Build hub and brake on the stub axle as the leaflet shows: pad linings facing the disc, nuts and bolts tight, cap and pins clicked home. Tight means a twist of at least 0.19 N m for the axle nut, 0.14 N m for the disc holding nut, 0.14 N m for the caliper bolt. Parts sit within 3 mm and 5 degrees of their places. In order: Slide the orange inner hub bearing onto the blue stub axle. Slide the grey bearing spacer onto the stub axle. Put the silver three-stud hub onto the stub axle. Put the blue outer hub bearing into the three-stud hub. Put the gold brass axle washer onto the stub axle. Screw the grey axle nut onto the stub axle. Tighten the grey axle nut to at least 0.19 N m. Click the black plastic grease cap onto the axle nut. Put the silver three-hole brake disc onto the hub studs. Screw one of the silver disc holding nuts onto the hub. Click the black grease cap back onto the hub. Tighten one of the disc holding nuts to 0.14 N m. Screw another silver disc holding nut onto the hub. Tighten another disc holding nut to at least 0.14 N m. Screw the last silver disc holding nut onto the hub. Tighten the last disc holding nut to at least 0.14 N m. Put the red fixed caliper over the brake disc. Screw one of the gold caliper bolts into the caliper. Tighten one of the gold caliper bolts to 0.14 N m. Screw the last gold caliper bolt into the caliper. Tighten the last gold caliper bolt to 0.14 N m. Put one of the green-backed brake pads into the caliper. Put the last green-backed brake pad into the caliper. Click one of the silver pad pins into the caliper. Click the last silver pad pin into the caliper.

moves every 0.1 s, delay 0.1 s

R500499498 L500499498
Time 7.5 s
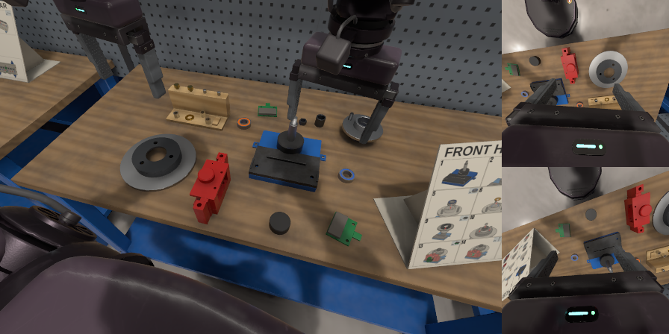C552 R531567323500600500412500547110e553485240 L450557339500600500412500547110e411492274 E528551

E489500
E464499
E433498
E411498
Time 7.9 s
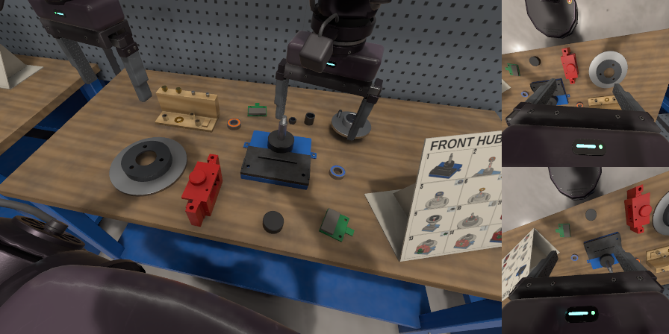C552 R519567326500600500406500535110e552485247 L437557332500600500406500535110e406492262 E521551

E408498
E427498
hold
hold
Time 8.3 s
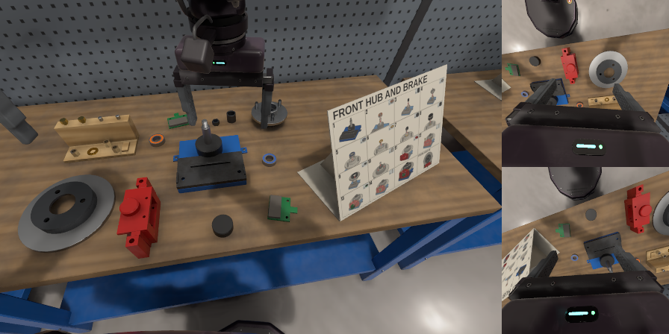C551 R486567327500600500400500502110e543485263 L407558305500600500400500502110e401492229 E501550

hold
hold
hold
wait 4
L499499498501499499500
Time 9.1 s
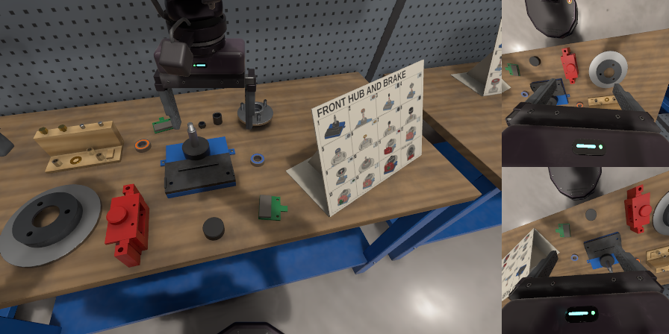C551 R484567327500600500400500500110e542485264 L405558303500600500400500500110e401492227 E500550

L497500498502499498500
R501500499 L496500497503499497500
L495500497503498497500
L494500497504498496500
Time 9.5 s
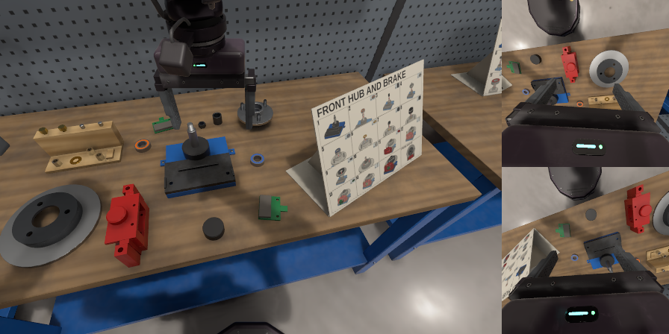C551 R484567327500600500400500500110e542485264 L403558302504600503400504499110e397495224 E500550

R502499499 L494501497505498494500e490511489
L494503497505498494500
L494504497506498493500
L495505498506499492500
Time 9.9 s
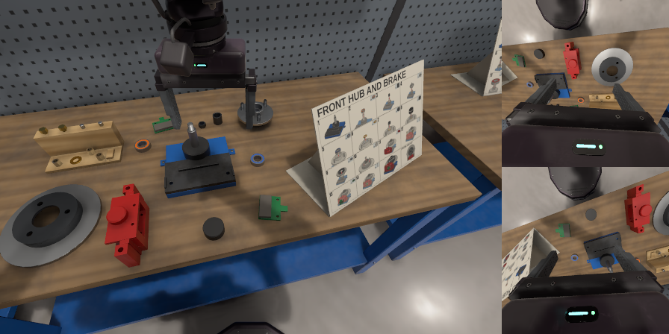C551 R484567327500600500400500500110e543485264 L400559302513599510401513496110e392501218 E500550

L495506499506499492500
L497508500507499491500
L501509502507500490500
L504510504507501490500
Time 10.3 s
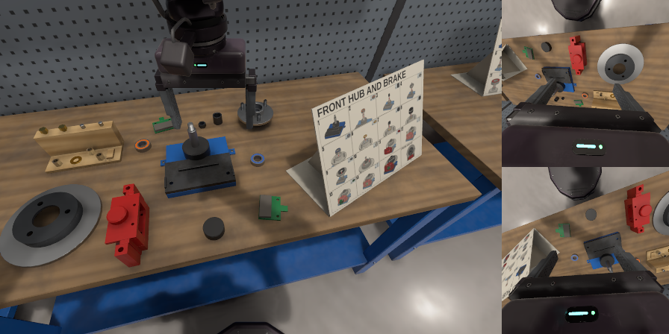C551 R484567327500600500400500500110e543485264 L398562302526594521404527497110e384513213 E500550

L507510507507502490500
L511510510508504489500e482534501
L515510512508505489500e482537505
L519509513507505489500e484536509
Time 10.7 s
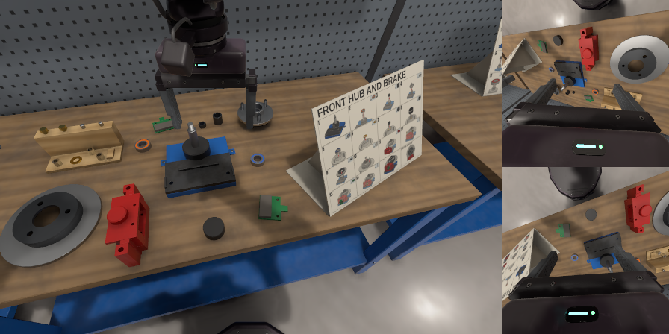C551 R484567327500600500400500500110e543485264 L401567306543586529410543505110e377528212 E500550

L524508515506506490500e485534514
L529507516506507491500e487532519
L533504517506509491500e488530522
L537501518507510492500e491528527
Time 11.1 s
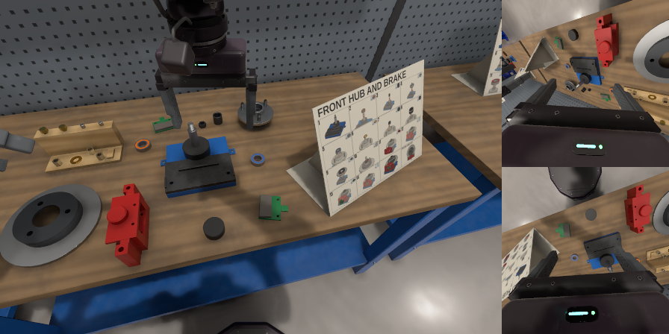C551 R485567327500600500400500500110e543485264 L412571313558575531419555518110e372542220 E500550

L540499517506511494500e492523531
L543496516506512496500e494516534
L544494514506512497500e497511535
L545493511505512499500
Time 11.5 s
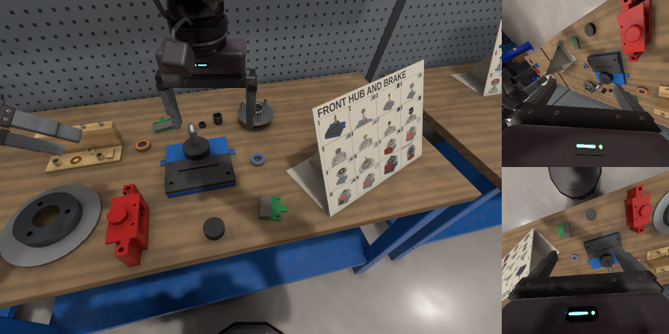C551 R485567327500600500400500500110e543485264 L430571321569567527429559537110e369550234 E500550

L540496509496506499500e502502538
L532502509485497499500e503495538
L526504508480492501500e507488537
L522504507480490504500e509484535
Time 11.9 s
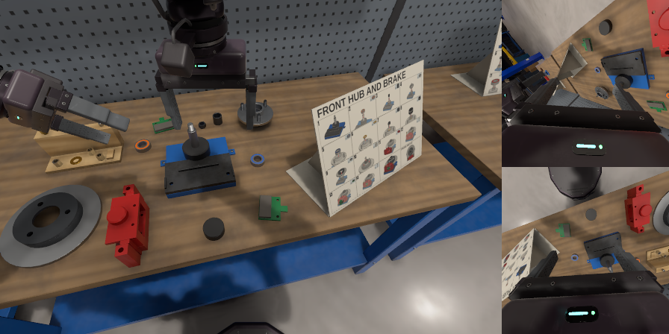C551 R484567327500600500400500500110e543485264 L446570326571568515431565532110e371548251 E500550

L519504506481489507500e511480533
L514504505483488509500e513475528
L510503505485487511500e514472524
L505501505488487513500e516470521
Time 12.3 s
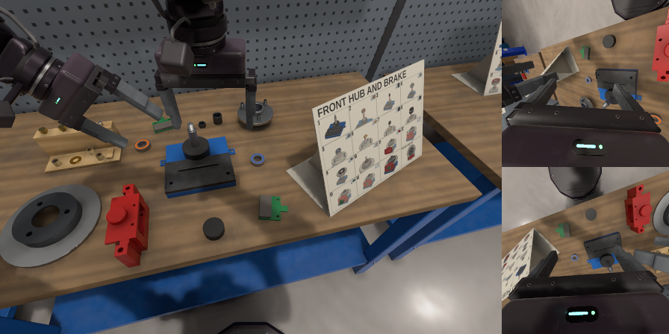C551 R484567327500600500400500500110e543485264 L453572329561579506421561501110e376537263 E500550

L502500505492488514500e517469516
L501498504497492514500e517468511
L499496503500496514500e517468507
L497495503502498514500e517470504
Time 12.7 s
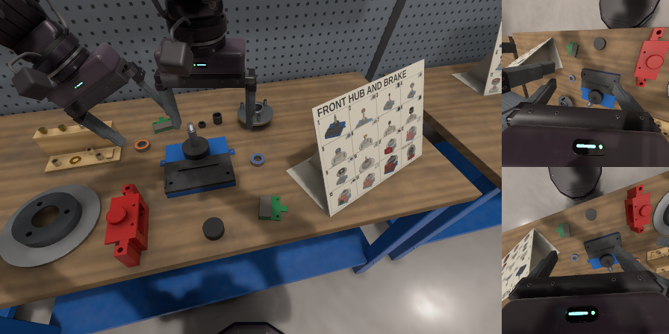C551 R484567327500600500400500500110e543485264 L453572332542591506411542483110e383523267 E500550

L494495503503497514500e517471501
L491494503503497513500e516473499
L490492502504496512500e515476497
L489492502504496511500e514479496
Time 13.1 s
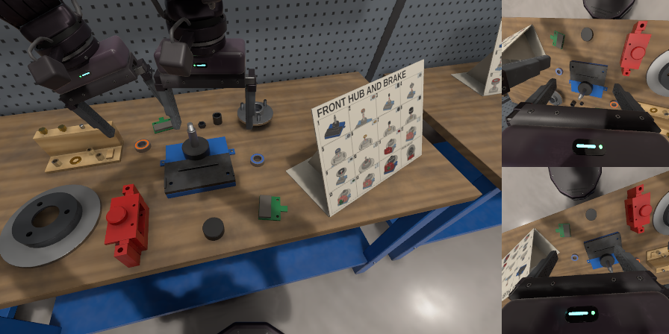C551 R484567327500600500400500500110e542485264 L449570334523597511405524480110e390512266 E500550

L489492502503496510500e514480496
L490491502503496509500e513482496
L491492502503496507500e511486496
L492493501502497506500e509489496
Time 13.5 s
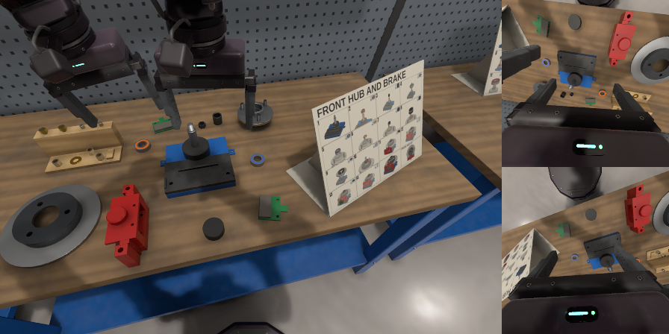C551 R484567327500600500400500500110e542485264 L444567335508598517404512475110e395504264 E500550

L493494500502498505500e508491497
L495495499502498504500e505494498
L498497499e504497500
L500498499
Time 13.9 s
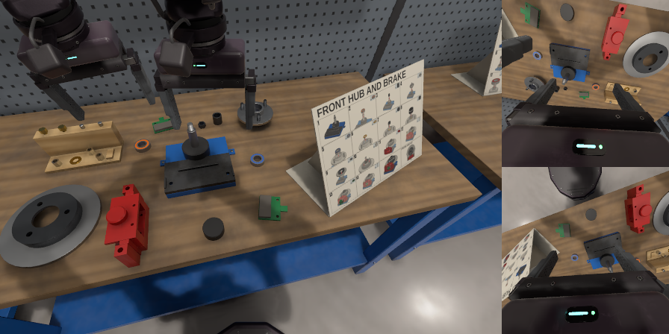C551 R484567327500600500400500500110e542485264 L441565336501598520404506471110e397501262 E500550

hold
hold
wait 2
L502499498
L503499497
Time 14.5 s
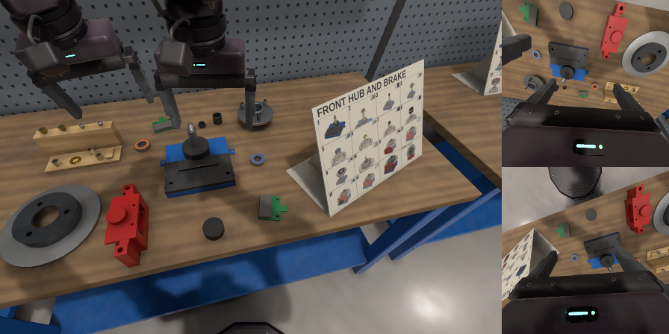C551 R484567327500600500400500500110e542485264 L441564336501598520404506471110e397501262 E500550

hold
hold
L498505504500499501500
L494512511501498501462
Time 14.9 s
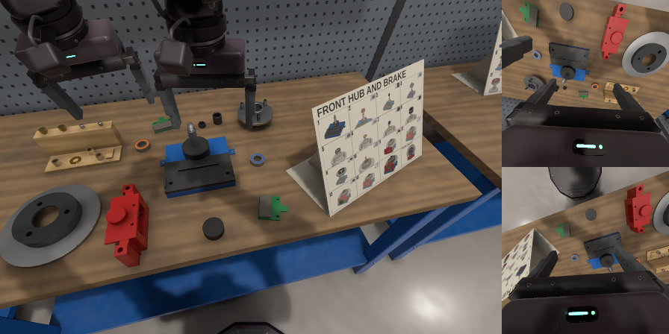C551 R484567327500600500400500500110e542485264 L441565336500598520404506471110e397501263 E500550

L490522519501498501500
L485529525502497502500
L481536531502496502500e503511520
L479540535503496502500e504514524
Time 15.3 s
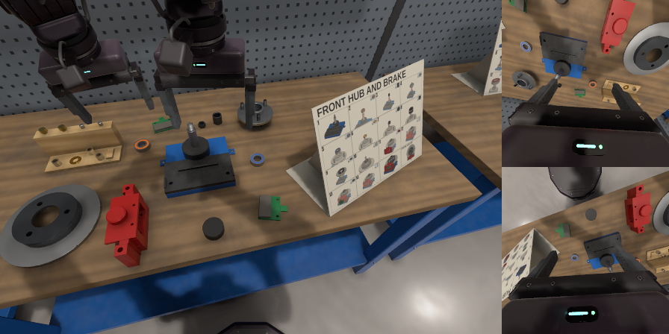C551 R484567327500600500400500500110e542485264 L434578347497598521406504467092e397505269 E500550

L479541537503496503500e501523529
L479541537503495503500e499532532
L479542537504495503500e499536530
L478542537504496503500e502536528
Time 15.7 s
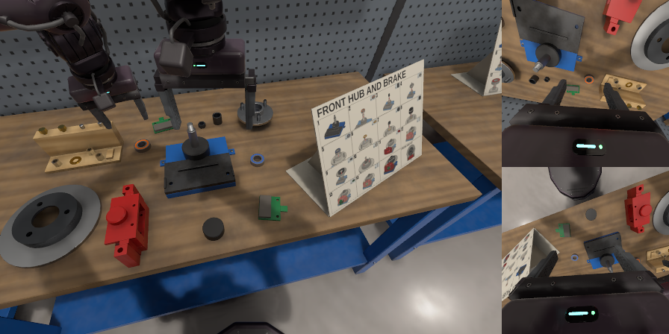C551 R484567326500600500400500500110e542485264 L424597364491597524408502460072e397518282 E500550

L478542536503496502500e507534527
L479541536503495502500e511535527
L479540537504495503500e514537526
L479540535504496503500e517537525
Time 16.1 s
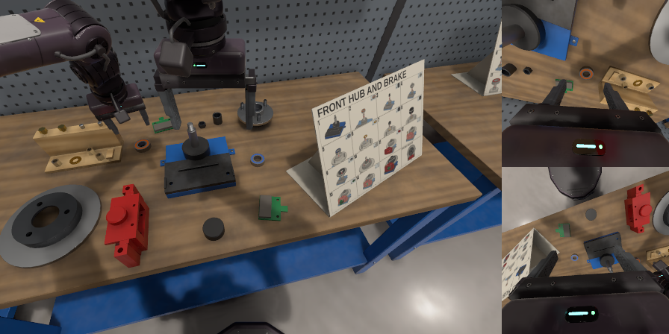C551 R484567326500600500400500500110e543485263 L414616381486595527411500454072e401533293 E500550

L483538529503497502500
L488533521503497501500
L494524512
L498516504
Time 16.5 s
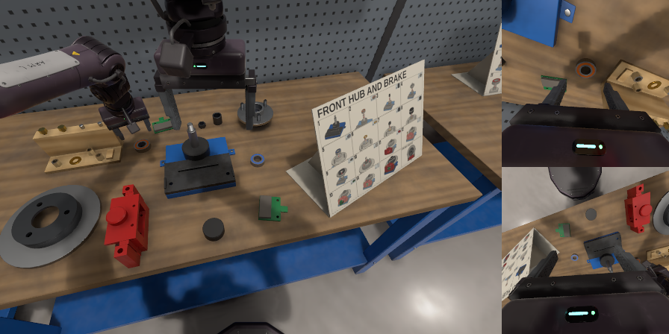C551 R484567326500600500400500500110e543485263 L408631390483594529413500450072e408544299 E500550

L501508500
L501502499
hold
hold
L501506499500500501500
